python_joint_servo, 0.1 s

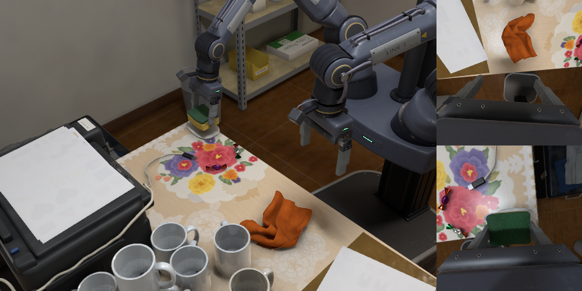R joints 11 36 5 92 -30 41 5, 551 -276 65, 21 3 -98, 12 -99 0, 79. L joints -13 25 -6 83 -18 75 13, 496 208 221, 0 0 -100, 0 -100 0, 110. Torso joints 426. Camera 1045 776 893, -35 -69 -64, -86 50 -6
right.servo_j([0.188, 0.635, 0.090, 1.597, -0.528, 0.722, 0.087])
right.gripper.move(0.079)
left.servo_j([-0.235, 0.441, -0.112, 1.453, -0.310, 1.311, 0.222])
left.gripper.move(0.110)
torso.move(0.426)

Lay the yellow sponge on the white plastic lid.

right.servo_j([0.222, 0.667, 0.077, 1.603, -0.537, 0.671, 0.066])
right.gripper.move(0.078)
